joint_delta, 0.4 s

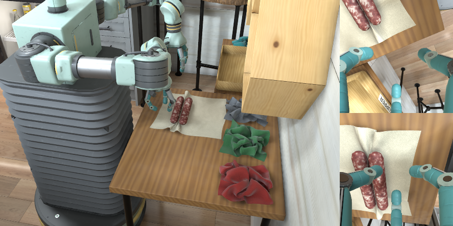R joints 96 9 -106 118 -125 91 115, 379 20 64, 12 0 -99, -85 52 -10, 47, tips 0 -33 146, 27 16 146, -27 15 146. L joints 85 58 -80 132 -128 108 -138, 394 235 128, 12 -10 -99, -99 -6 -11, 80, tips 0 46 147, 42 -24 147, -43 -25 147. Torso joints 261. Base. Camera 618 -999 846, -16 77 -62, 98 20 0

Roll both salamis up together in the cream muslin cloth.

R480529518517507519576496t500502500i497498500m502498500 L475459469515463507539488t500493500i494504500m506503500 B500500500
